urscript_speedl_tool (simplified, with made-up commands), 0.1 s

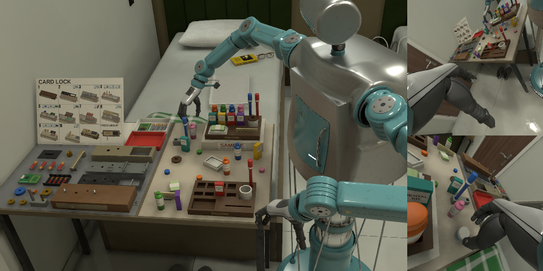R -143 983 1634, 0 100 0, -83 0 -56, 45, tips 15 17 125, 24 77 125, 7 77 125. L 125 810 743, 0 100 0, 72 0 -69, 96, tips 15 12 123, 21 -106 124, 4 -106 125. Base. Camera 1854, -5 55 83, 100 9 0

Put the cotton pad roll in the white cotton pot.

right: speedl(in_tool([0.002, 0.007, 0.019, 0.00, 0.00, 0.00]), a=5)
right: rq_move(134)
right: set_thumb([0.000, 0.000, 0.000])
right: set_index([0.000, 0.000, 0.000])
right: set_middle([0.000, 0.000, 0.000])
left: speedl(in_tool([0.000, 0.000, 0.000, 0.00, 0.00, 0.00]), a=5)
left: rq_move(0)
left: set_thumb([0.000, 0.000, 0.000])
left: set_index([0.000, 0.000, 0.000])
left: set_middle([0.000, 0.000, 0.000])
set_base([0.000, 0.000, 0.00])
